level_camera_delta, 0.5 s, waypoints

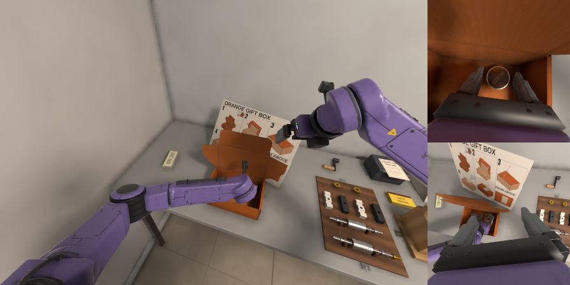R 241 318 378, 1 82 57, 100 0 -1, 94. L 135 640 425, 22 81 55, 93 0 -37, 65. Base. Camera 683, 0 66 75, 100 0 0

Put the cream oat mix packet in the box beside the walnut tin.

R500500499 L451410485499479500500 B500500500
